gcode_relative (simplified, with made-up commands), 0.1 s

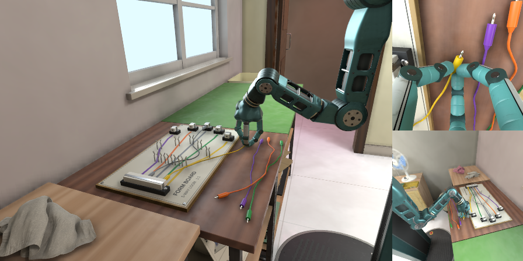R 368 105 19, 1 -1 -100, -97 26 -1, 3, tips 0 -15 151, 6 4 150, -6 4 150. Base. Camera 11 852 400, 58 -73 -37, -80 -60 -7

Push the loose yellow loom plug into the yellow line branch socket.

G91 G1 X5.1 Y3.4 Z19.5 A-1.3 B-1.9 C0.8 S1.1
M100 (thumb) 0.0 -2.1 1.0
M100 (index) 2.0 1.0 1.0
M100 (middle) -2.0 1.0 2.1
